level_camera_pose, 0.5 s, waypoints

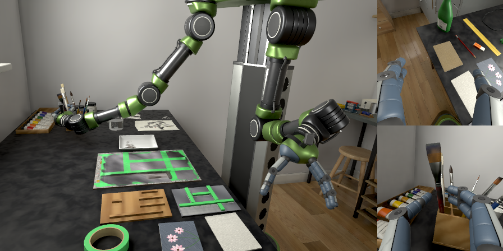R -621 363 1337, -36 -15 92, 92 -23 33, 29, tips 0 -24 145, 12 23 147, -12 23 147. L 273 320 540, -18 71 -68, -97 0 25, 126, tips 0 75 145, 12 -74 147, -12 -74 147. Base. Camera 486, 2 29 96, 100 -6 0
R345591584464485592592477533029t500500500i500500500m500500500 L568580385482571432403500525126t500500500i500500500m500500500 B500500500

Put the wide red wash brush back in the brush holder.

R346591581464485592592477533034t500498500i500503500m500502500
